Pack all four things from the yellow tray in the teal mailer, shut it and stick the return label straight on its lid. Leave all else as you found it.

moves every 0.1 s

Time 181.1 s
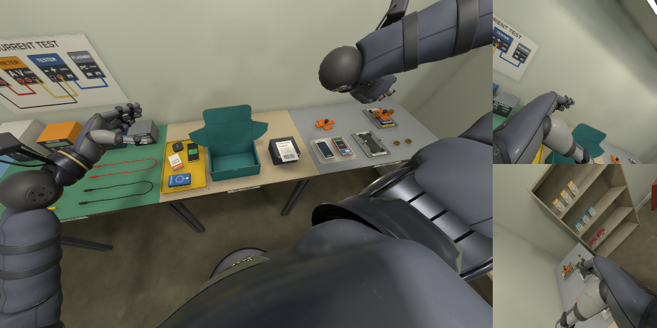C556 R583557362532528591586531460096t515488623i521606624m504606625r487607622l472604602e599495296 L434570326584522550548515413096t515512623i521394624m504394625r487393622l472396602e397614218

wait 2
Li501500500r500511501l500502501
Li502500500m501500500r500542494l502524507
Li502500500m502500500r502563467l506554496
Lr503551448l507561468
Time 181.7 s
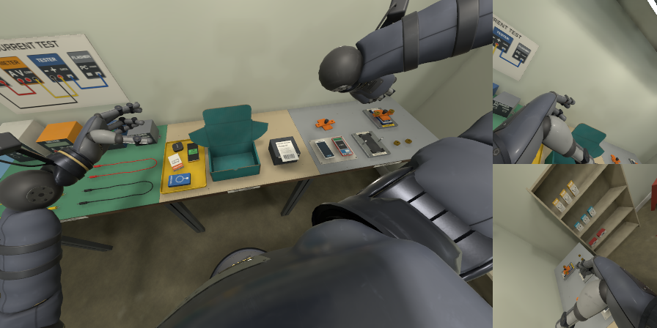C556 R583557362532528591586531460096t515488623i521606624m504606625r487607622l472604602e599495296 L434570326584522550548515413096t515512623i523395624m505394625r488437614l474423609e397614218

Ll505539455
Ll501511465
Ll500499484
Lr500499495l500499494
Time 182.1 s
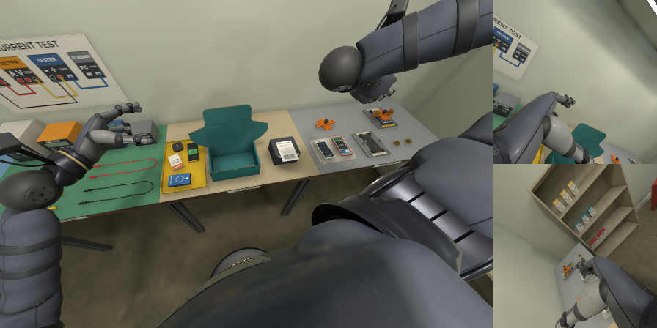C556 R583557362532528591586531460096t515488623i521606624m504606625r487607622l472604602e599495296 L434570326584522550548515413096t515512623i523394624m506394625r490461571l478461563e397614218

Ll501500497
Ri501500500r500489501l500498501
Ri502500500m501500500r500458494l502476507 Lr500500499
Ri502500500m502500500r502437467l506446496
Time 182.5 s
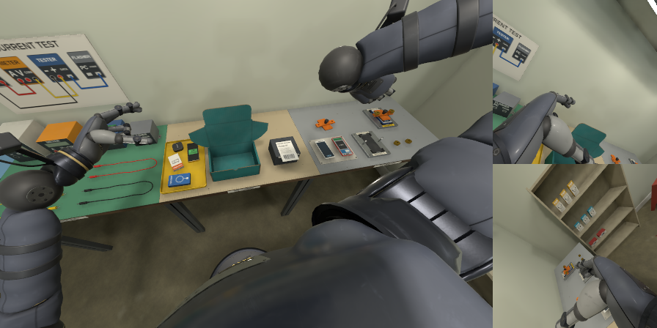C556 R583557362532528591586531460096t515488623i522605624m504606625r487590622l472598605e599495296 L434570326584522550548515413096t515512623i523394624m506394625r490460566l479461560e397614218

Rm502500500r503449447l507439468
Rr502477457l505461455
Rl501489465
Rr500500496l500501484
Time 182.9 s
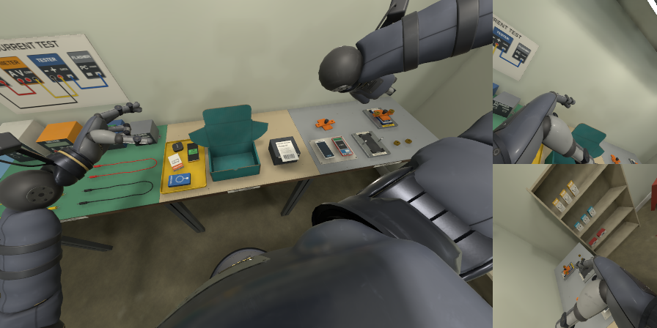C556 R583557362532528591586531460096t515488623i523606624m506606625r490540571l479538566e599495296 L434570326584522550548515413096t515512623i523394624m506394625r490460566l479461560e397614218

Rr500500498l500501494
Rr500500495l501500497
R499503499499500501500r500500498
R498508498497500503500r500500498
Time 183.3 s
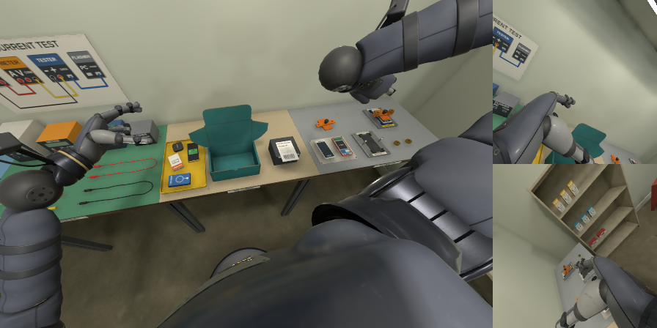C556 R583558362532528591586531460096t515488623i523606624m506606625r490540567l479539560e599495296 L434570326584522550548515413096t515512623i523394624m506394625r490460566l479461560e397614218

R497513497494500505500r500501499e502502501
R495517496492500507500e502503501
R493522494490499508500r500500499e503504502
R490526491488499510500e504506503
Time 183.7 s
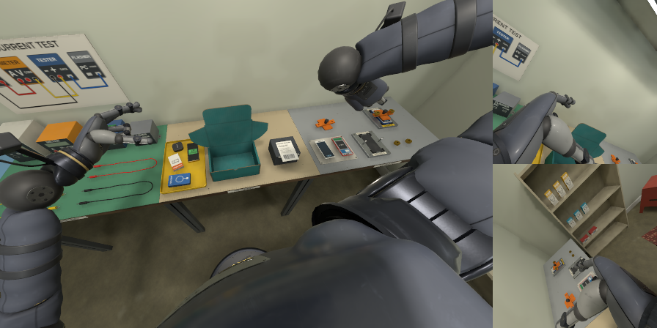C556 R581564361529539588584534457096t515488623i523606624m506606625r490540567l479539560e600497297 L434570326584522550548515413096t515512623i523394624m506394625r490460566l479461560e397614218

R487530489486499513500e505507503
R483533486484499516500e506509503
R478534483483499518500e507510503
R473534480483499520500e507511504
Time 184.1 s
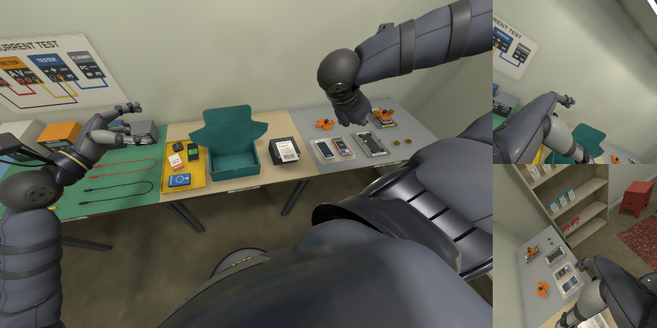C556 R573580354515564575575542449096t515488623i523606624m506606625r490540566l479539560e603500299 L434570326584522550548515413096t515512623i523394624m506394625r490460566l479461560e397614218

R467533477482499522500e507513505
R462530474481499524500e508514505
R456527472481500527500e509515504
R451521471481501530500e509516504
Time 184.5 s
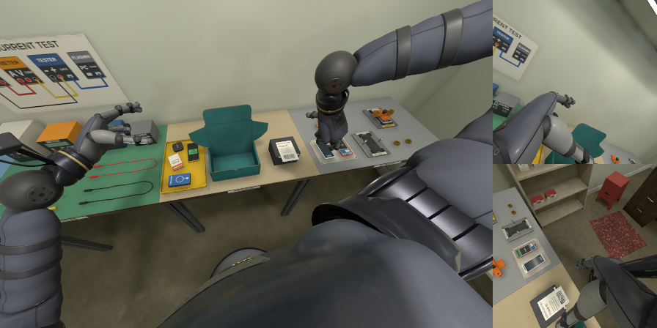C556 R558593344493581558562549439096t515488623i523606624m506606625r490540566l479539560e606506301 L434570326584522550548515413096t515512623i523394624m506394625r490460566l479461560e397614218

R446513471481501532500e509518504
R442505472482503533500e511518504
R440496475483505535500e510521504
R439486479484507536500e510522504
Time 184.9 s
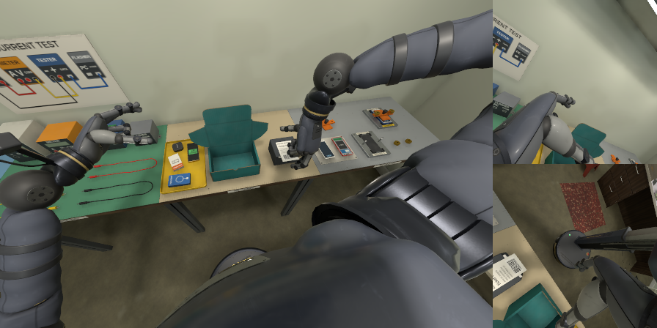C556 R530597329451580535530553421096t515488623i523606624m506606625r490540566l479539560e609513303 L434570326584522550548515413096t515512623i523394624m506394625r490460566l479461560e397614218

R440476486485509536500e510523504
R444469493486512536500e509524503
R449463501486515536500e509526503
R456458510487517534500e509526503
